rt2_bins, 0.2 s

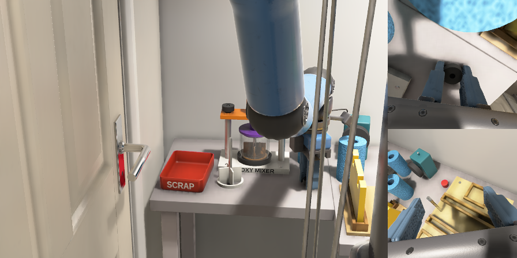R 580 -234 196, 60 49 -63, 63 -78 -1, 94. L 522 105 10, 1 0 -100, -94 -34 -1, 27. Base. Camera -775 181 666, 91 13 -38, 13 -99 -1

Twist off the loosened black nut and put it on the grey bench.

0 128 128 128 128 128 128 0 128 128 128 128 129 127 143 128 128 128
